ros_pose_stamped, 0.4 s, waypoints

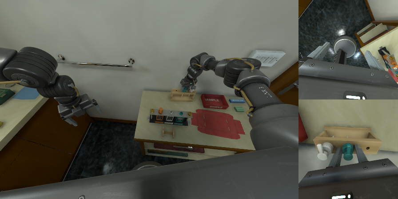R 667 -381 937, 12 2 -99, -13 99 0, 41. L 401 260 1103, 0 0 -100, 47 -88 0, 110. Camera 125 -10 1544, 61 -8 -79, -13 -99 0
right_pose: {position: {x: 0.6669, y: -0.3812, z: 0.9369}, orientation: {x: -0.065, y: 0.996, z: 0.004, w: 0.062}}
right_gripper: {position: 0.0415}
left_pose: {position: {x: 0.4010, y: 0.2604, z: 1.1028}, orientation: {x: 0.970, y: 0.244, z: 0.000, w: 0.001}}
left_gripper: {position: 0.1100}

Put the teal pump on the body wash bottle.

right_pose: {position: {x: 0.6667, y: -0.3814, z: 0.9365}, orientation: {x: -0.064, y: 0.996, z: 0.004, w: 0.062}}
right_gripper: {position: 0.0182}
left_pose: {position: {x: 0.4009, y: 0.2607, z: 1.1027}, orientation: {x: 0.970, y: 0.244, z: 0.000, w: 0.001}}
